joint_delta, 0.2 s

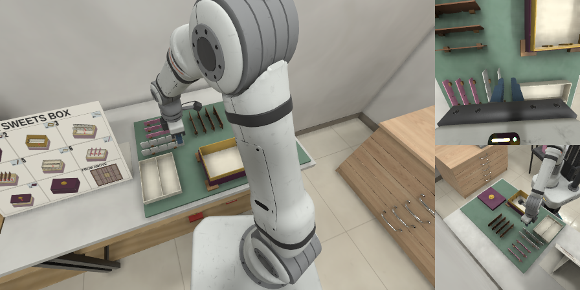R joints -36 23 112 0 44 108, 448 280 90, 0 0 -100, -95 -31 0, 15. Torso joints 449. Camera -3 147 651, 59 -2 -80, -3 -100 0

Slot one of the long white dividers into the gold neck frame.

R453542440504516543500
